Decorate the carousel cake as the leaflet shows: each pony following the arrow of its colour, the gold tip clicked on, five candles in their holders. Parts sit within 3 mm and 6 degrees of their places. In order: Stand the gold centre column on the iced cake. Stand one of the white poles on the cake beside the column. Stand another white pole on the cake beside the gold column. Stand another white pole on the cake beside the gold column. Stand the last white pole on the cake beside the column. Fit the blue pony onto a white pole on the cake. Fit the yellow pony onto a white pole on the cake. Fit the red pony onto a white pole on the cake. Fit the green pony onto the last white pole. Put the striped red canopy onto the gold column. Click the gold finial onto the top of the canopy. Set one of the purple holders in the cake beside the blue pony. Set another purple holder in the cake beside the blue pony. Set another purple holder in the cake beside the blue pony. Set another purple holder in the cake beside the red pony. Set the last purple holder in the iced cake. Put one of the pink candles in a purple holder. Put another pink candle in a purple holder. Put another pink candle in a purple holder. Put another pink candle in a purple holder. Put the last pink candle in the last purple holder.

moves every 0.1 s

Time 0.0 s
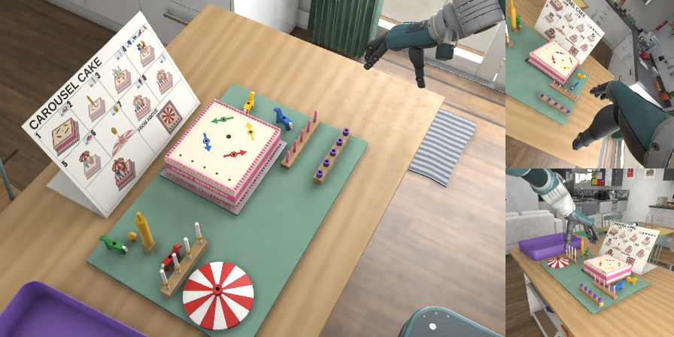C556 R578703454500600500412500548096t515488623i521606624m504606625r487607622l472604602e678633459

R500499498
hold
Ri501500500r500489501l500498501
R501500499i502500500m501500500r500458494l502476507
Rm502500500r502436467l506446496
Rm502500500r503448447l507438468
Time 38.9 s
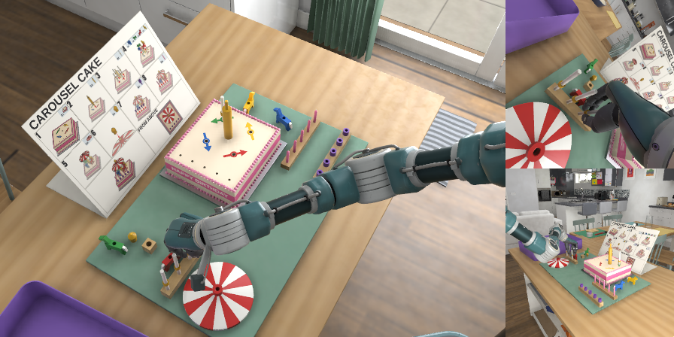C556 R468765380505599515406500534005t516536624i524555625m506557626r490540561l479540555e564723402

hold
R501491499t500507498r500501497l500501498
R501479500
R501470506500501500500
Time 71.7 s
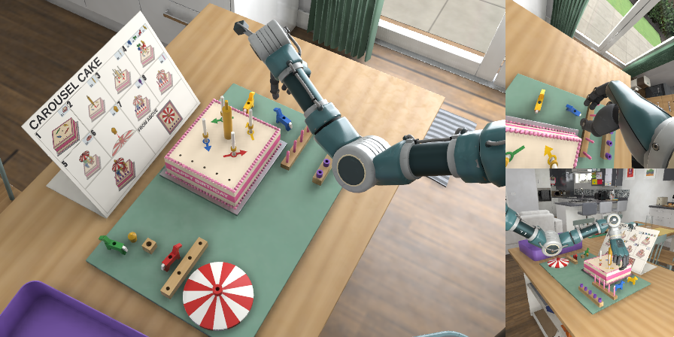C556 R521749481486598485568521570026t515526625i524567626m506567626r490541566l479539560e558716404

R507539506
R502534500
R501527499
R501515499501500501500
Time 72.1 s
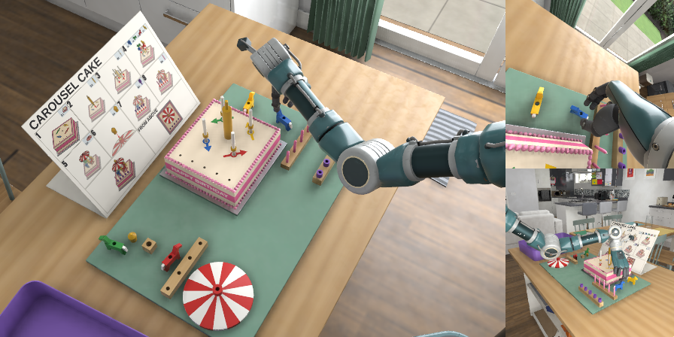C556 R521762482486598485569521570026t515526625i524567626m506567626r490541566l479539560e562719405

R502506499
hold
hold
R501500499
R501507500
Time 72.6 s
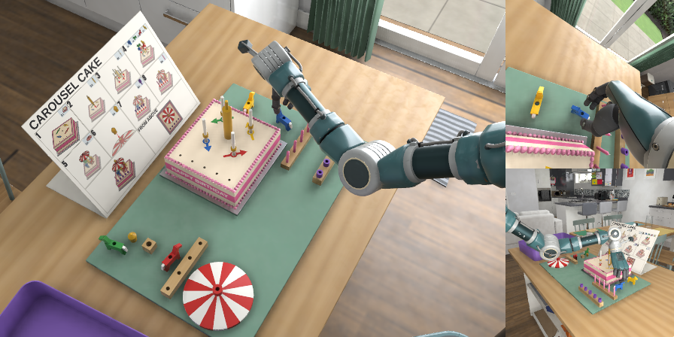C556 R521763482485598486569521570026t515526625i524567626m506567626r490541566l479539560e562719404

R501515500500499500500
R501520500
R501521499
R501518499
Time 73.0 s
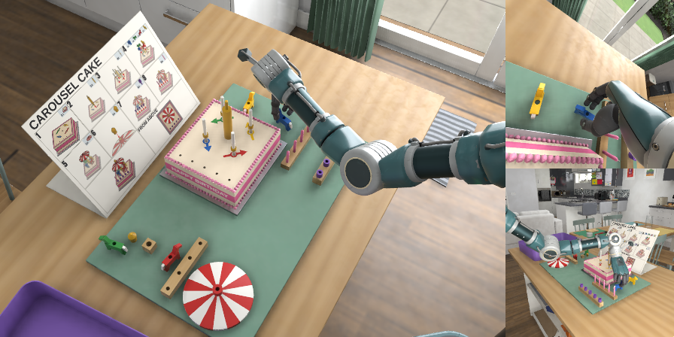C556 R521771483485598485568521570026t515526625i524567626m506567626r490541566l479539560e563720405

R502513499
R502506499
hold
hold
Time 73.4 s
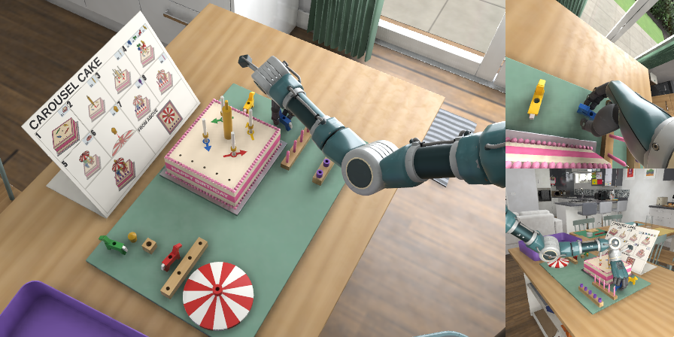C556 R521774482485598485568521570026t515526625i524567626m506567626r490541566l479539560e564721405

R501499499
Rt500503500i500496500m500497500
Rt500506500i500494500m500494500
Ri500494500
Rt500505500i500494500m500494500
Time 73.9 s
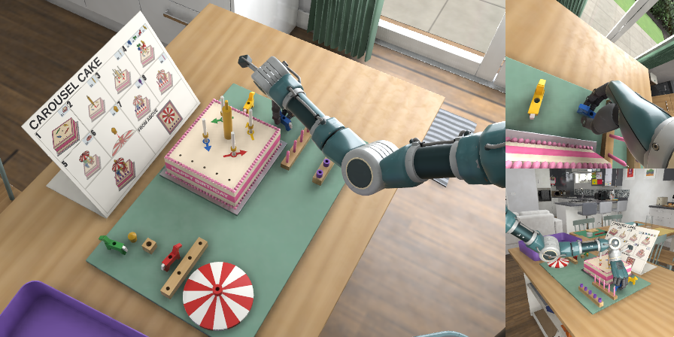C556 R521774483485598485568521570015t515532625i524562626m506562626r490541566l479539560e564721405

Rt500505500i500494500m500494500
Rt500505500i500494500m500494500
Rt500503499i499498499m500498499
Rt501509497i499496498m500497498r500500499l500501498
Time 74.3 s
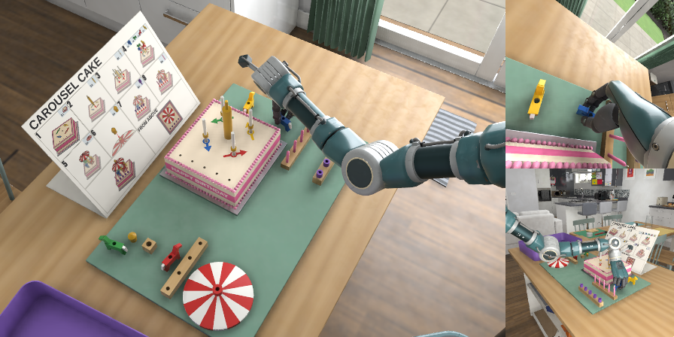C556 R521774483485598485568521570012t515532625i524558626m507559626r490541566l479539560e564721405

Rt501515494i498495497m499495496r500500497l500500497
Rt501516494i499493497m499493496
Rt501515495i499492497r500500497l501500497
Rt501513496m500492497r500500497
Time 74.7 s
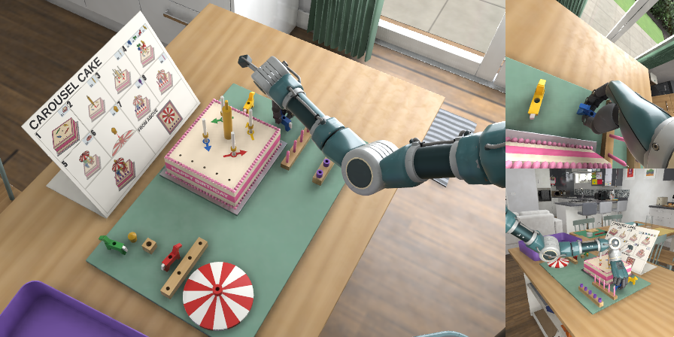C556 R521774483485598485568521570009t515535624i524559625m506559625r491540562l479539556e564721405

Rl501501498
Rr499500497l500500498
hold
R501497499t502514496i498492498r500500497l500500498
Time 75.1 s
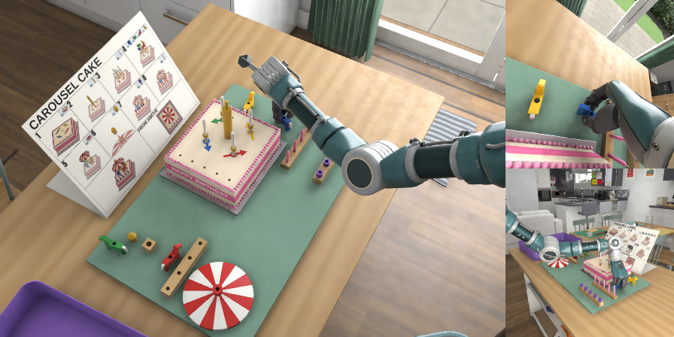C556 R521774482485598485568521570009t515534624i524558625m507559626r490540559l479539554e564721405

R501485499
R501471499
R501456499r500501498l500501499
R501447499
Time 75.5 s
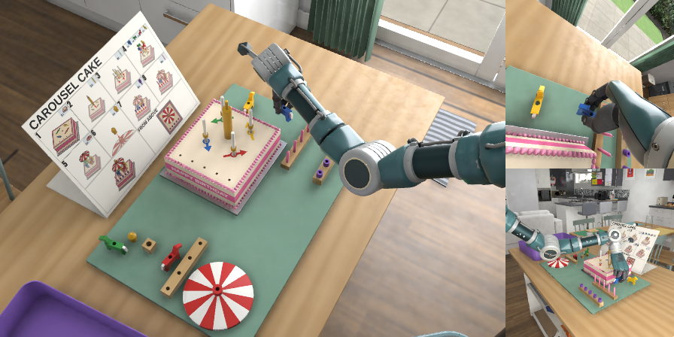C556 R521761482485598486568521570009t515534624i524558626m507559626r490541557l479540552e563720404

R500442498500498500500
R498443497500496500500r499501499l500501499
R495447496500492499500
R492453494500488499500
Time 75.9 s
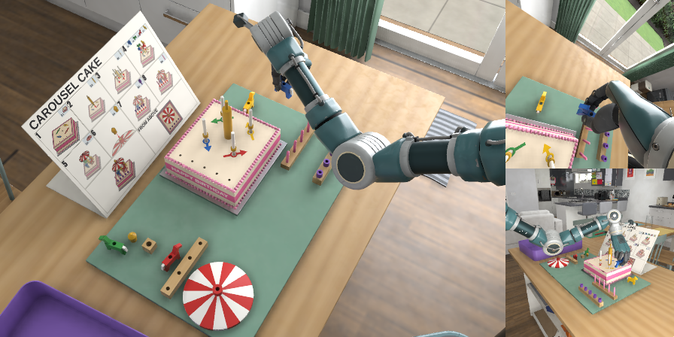C556 R519739481487598485562520576009t515534624i524558626m507559626r490542556l478541551e558715405

R490464493500484499500
R489475492500481500500
R488486491500480500500
R488491491501480500500
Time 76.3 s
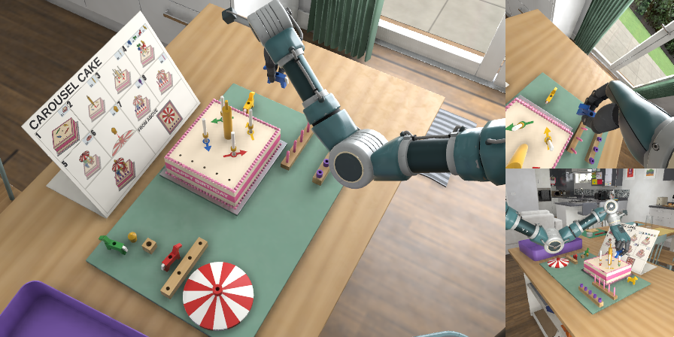C556 R514730478492598482540519590009t515534624i524558626m507559626r490542556l478541551e556713405

R488493491501481500500
R488493491501481500500
R488494491501480500500
R488494490500480500500
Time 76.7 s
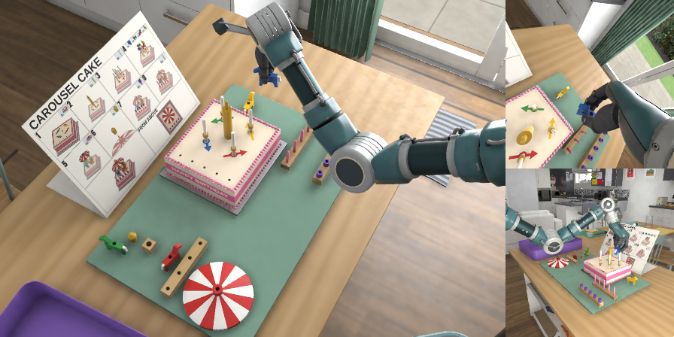C556 R509727475497598483513518598009t515534624i524558626m507559626r490542556l478541551e557714404

R488494490500480500500
R488493491501480500500
R488493491501481500500
R488493491501481500500
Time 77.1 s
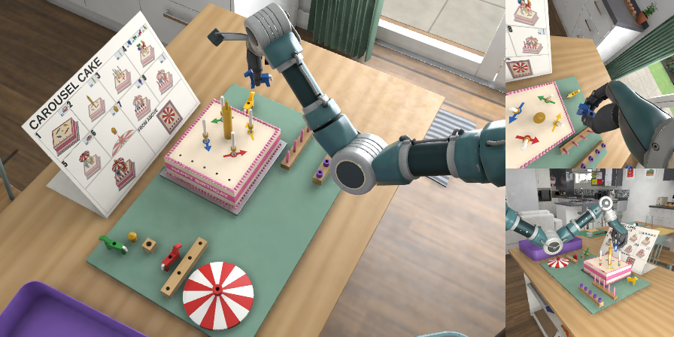C556 R504725471503599484486516598009t515534624i524558626m507559626r490542556l478541551e557714403

R488493491501480501500
R488493491500480501500
R488493490500481501500
R488493491501481501500
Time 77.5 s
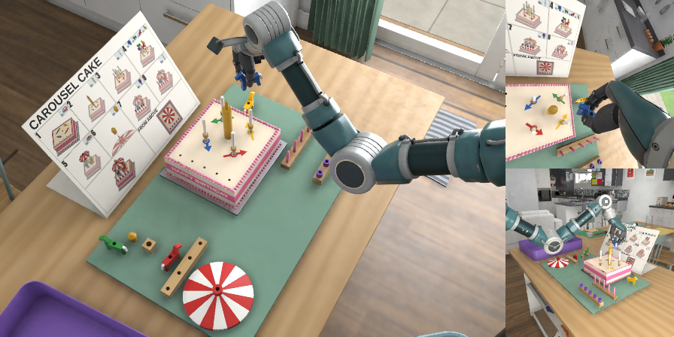C556 R499722468506599486459515590009t515534624i524558626m507559626r490542556l478541551e557714403

R489493490501480501500
R489493491500480500500
R488493491500481500500
R488494491500481501500
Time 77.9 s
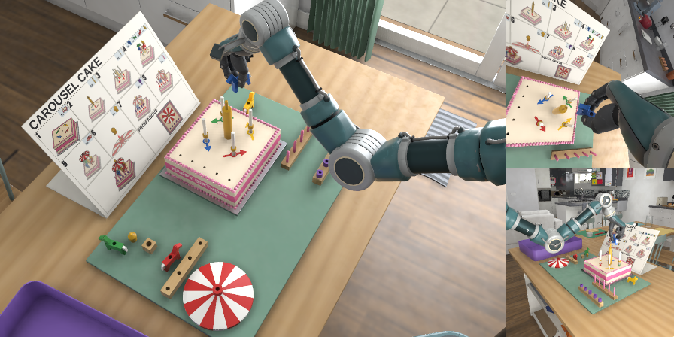C556 R493720465509599489435514575009t515534624i524558626m507559626r490542556l478541551e556713404

R489493490501480501500
R489493490501480501500
R489493491500481501500
R489494491500481501500
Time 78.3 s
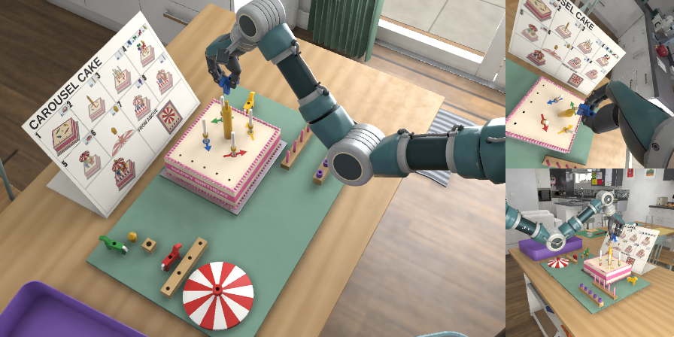C556 R488717461511599493417513554009t515534624i524558626m507559626r490542556l478541551e555711406

R489493491500480501500
R489493490500480501500
R489492490500481502500
R489494490500481501500
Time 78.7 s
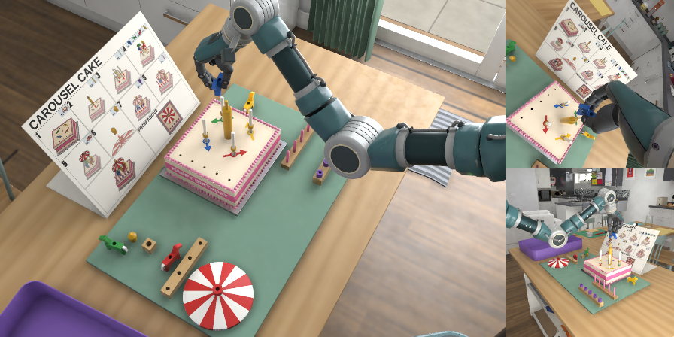C556 R483715458511599497405511528009t515534624i524558626m507559626r490542556l478541551e554707408

R489494491499480501500
R489493491499480501500
R489496491500481501500
R489501491500481501500
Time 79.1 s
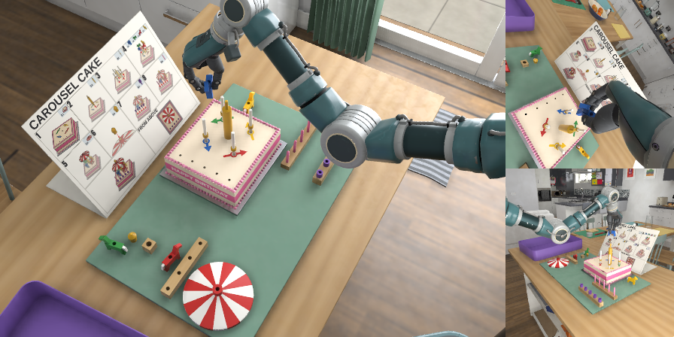C556 R477713454510599500401510500009t515534624i524558626m507558625r490542556l478541551e552702410

R490510491500482502500
R492519492499484502500
R495531494499488501500
R497536496500492500500
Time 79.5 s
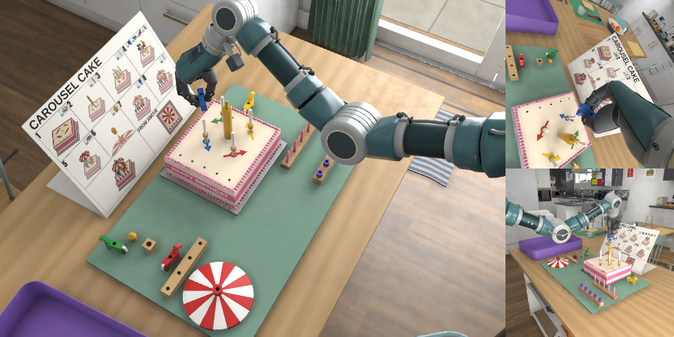C556 R474723452509600501402509480009t515534624i524558626m507558625r490542556l478541551e552701412

R499533497
R501523498500499501500
R502512499
hold
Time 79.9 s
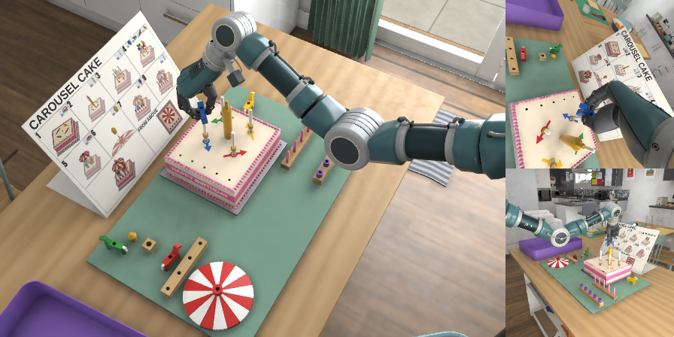C556 R473732452508600501403508478009t515534624i524558626m507558625r490542556l478541551e554705411

hold
hold
R502500499500499501500
R502502499499499503500
R503504500498498505500
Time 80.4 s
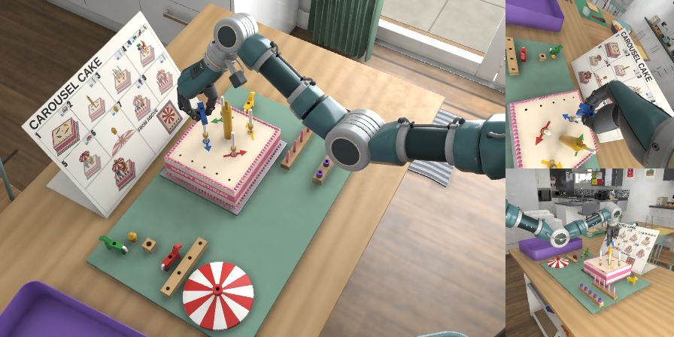C556 R473733452506600500403506477009t515534624i524558626m507558625r490542556l478541551e554706411

R503505500498498506500
R503505500499498505500
R503505500499499503500
R502505499
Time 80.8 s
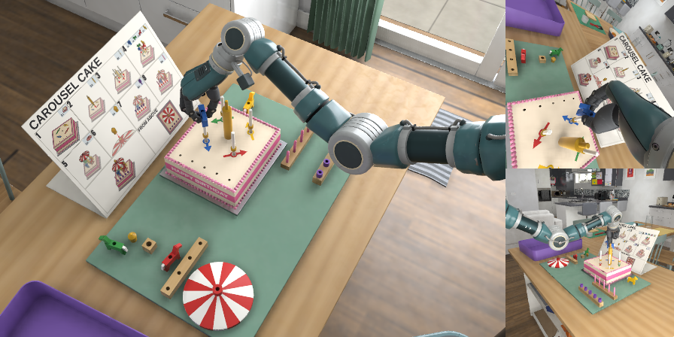C556 R474735452500600498403499475009t515534624i524558626m507558625r490542556l478541551e556708411

R502505499
R501505498
R501504499
R502503499
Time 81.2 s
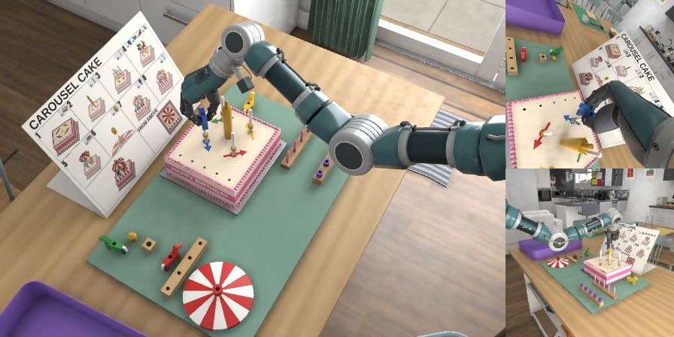C556 R473737452500600498403500475009t515534624i524558626m507558625r490542556l478541551e557709411

R502501499
R501501499
R501501499
R501501499
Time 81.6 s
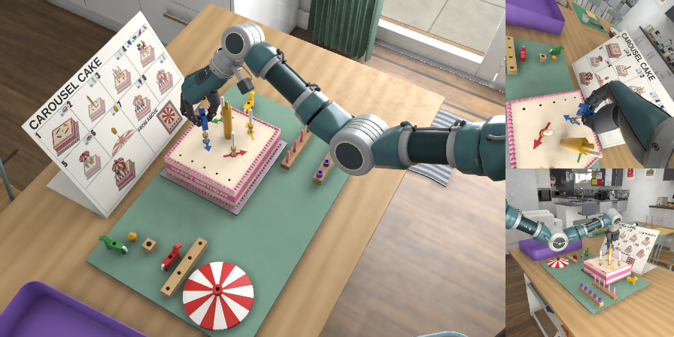C556 R473738452500600498403499475009t515534624i524558626m507558625r490542556l478541551e557709411

R502502498
R502503498
R502504499
R501506499
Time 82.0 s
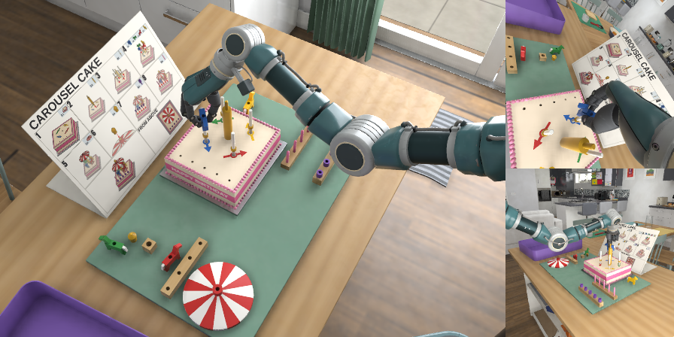C556 R473739452500600499403499475009t516534624i524558626m507558625r490542556l478541551e557710411

R501507499
R502508498
R502509498
R502509498
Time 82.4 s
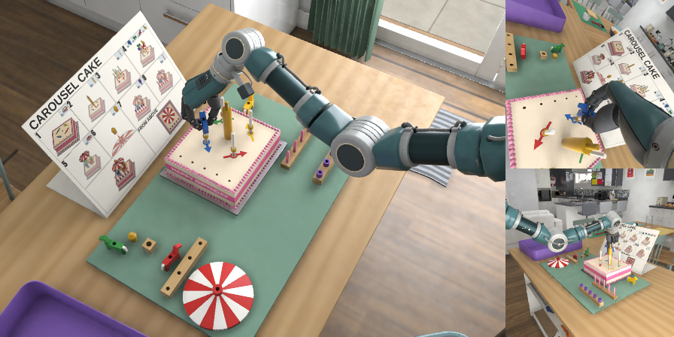C556 R473742452500600498403500475009t516534624i524558626m507558625r490542556l478541551e558710411

R501506499
R502504499
R502505498
R502505498
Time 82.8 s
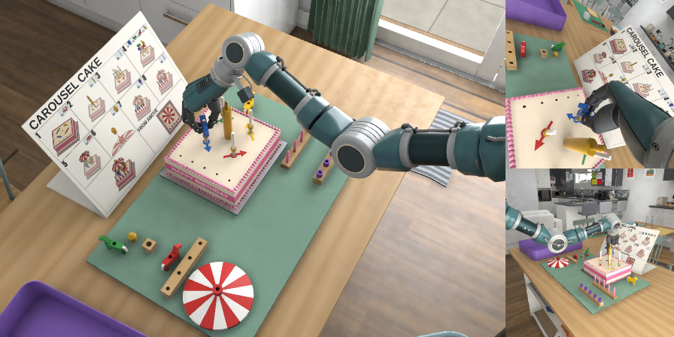C556 R473745452500600498403500475009t516534624i524558626m507558625r490542556l478541551e558711411

R501505499
R501505500
R502505500
R502504499
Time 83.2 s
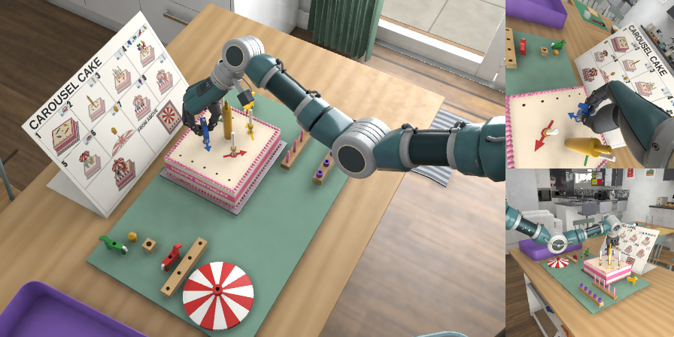C556 R473747452500600498403500475009t516534624i524558626m507558625r490542556l478541551e558711411

R501505498
R501505499
R501505499
R502505500
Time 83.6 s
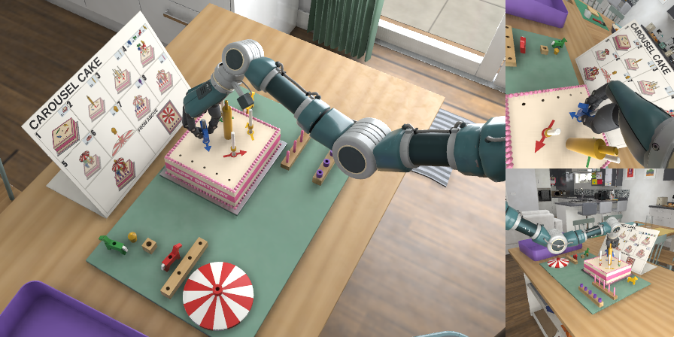C556 R473750452500600498403499475009t516534624i524558626m507558625r490542556l478541551e559712411

R502505499
R502504499
R501503499
R501502499
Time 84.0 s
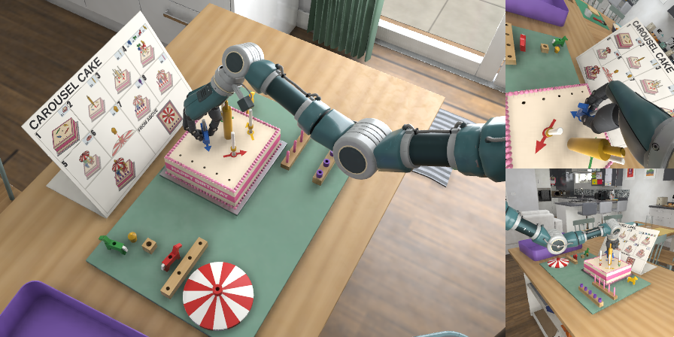C556 R473752452500600498403499475009t516534624i524558626m507558625r490542556l478541551e559712411

R502502499
R502501499
hold
hold
Rt500510497i499494498m499496498r500501500
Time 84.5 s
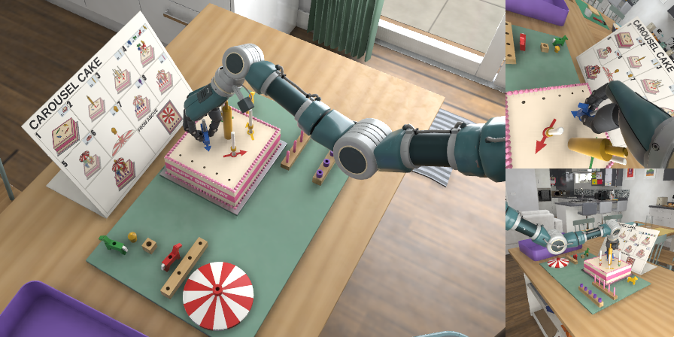C556 R473752452500600498403499475009t516534624i524558626m507558625r490542556l478541551e559712411

Rt500503499i500498499m500499499
Rt500499500i500501500m500501500r500499500
Rt500499500i500502500m500501500r500499500
Rt500498500i500502500m500502500
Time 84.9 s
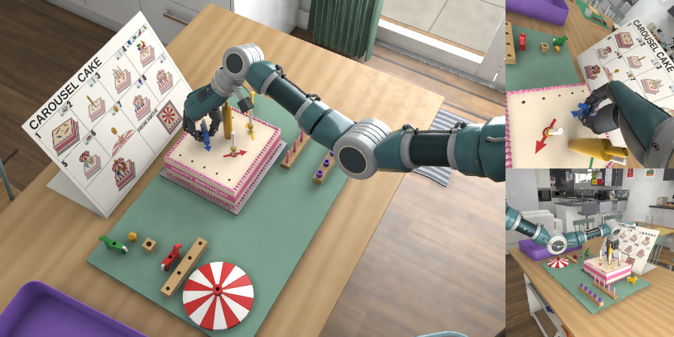C556 R473752452500600498403499475012t515532624i524560626m507560625r490541556l478541551e559712411

Rt500498500i500503500m500502500
Rt500496500i500503500m500503500
Rt500498500i500504500m500503500r500499502l500499501
Rr500499504l500499503
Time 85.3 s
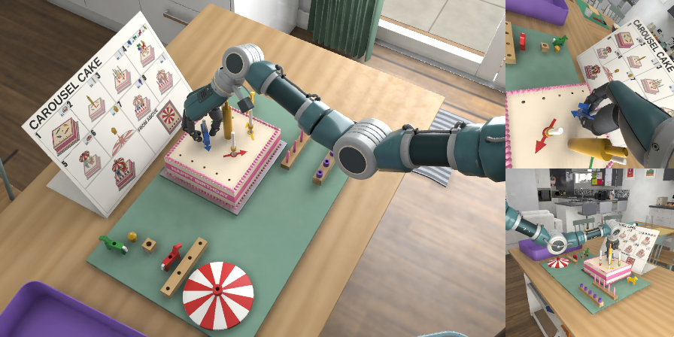C556 R473752452500600498403499475019t515529624i524563626m507563625r490541556l478541551e559712411

Rt500501500i500501500r500499507l501497504
R501496499l501499505e496496499
R501484498r500500504
R501469498r500501503l500500503
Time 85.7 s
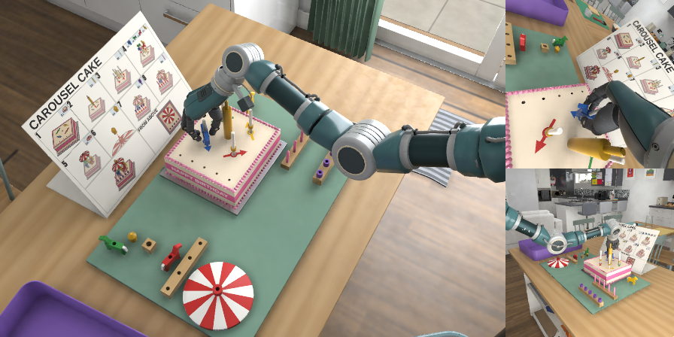C556 R473750452500600498403499475019t515530624i524564626m507564625r490540563l479539557e558712410

R501454499r500500502
R501446499r500500502l500500502
R501447499
R502454499
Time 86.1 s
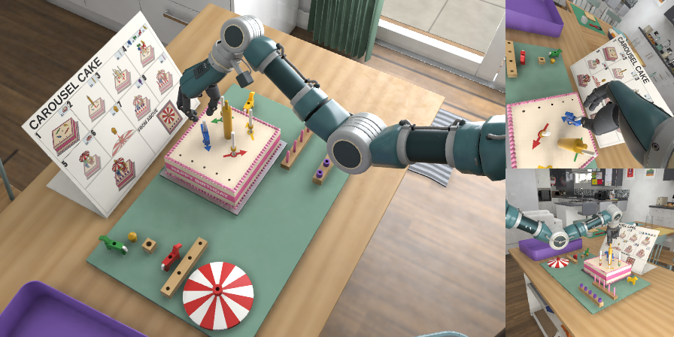C556 R473730452500600499403499475019t515530624i524564626m507564625r490540566l478539559e555707411

R502465499499500500500
R501475499
R501487499
hold
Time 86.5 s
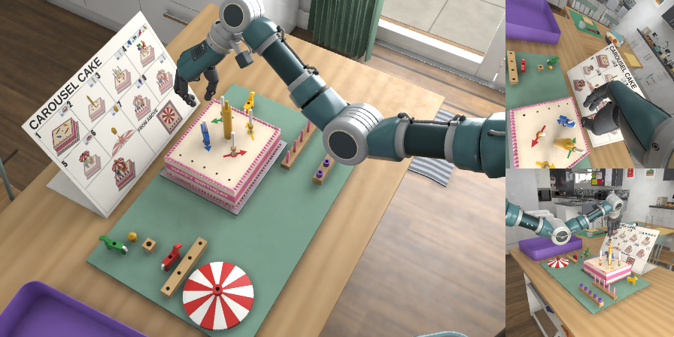C556 R473720452500600498403499475019t515530624i524564626m507564625r490540566l478539559e553702412

hold
hold
hold
B499499500
B495494500
